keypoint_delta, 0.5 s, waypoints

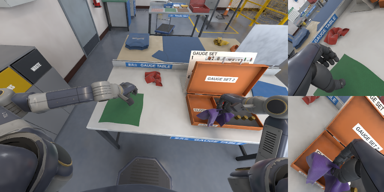R 386 451 262, 0 100 0, -4 0 100, 1, tips 12 36 124, 17 51 125, 5 52 126, -13 47 122, -27 49 109. L -72 474 359, 7 99 13, -50 15 -85, 45, tips 15 -17 125, 21 -77 126, 4 -77 126, -13 -77 121, -28 -79 109. Base. Head 5 52. Camera 606, 0 79 61, 100 0 0

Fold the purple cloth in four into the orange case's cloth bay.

R503543531501500495501501486t507530487i503484493m500490495r500500500l500501501 L500500500498501496502500504t500500500i500500500m500500500l500500500 B500500500
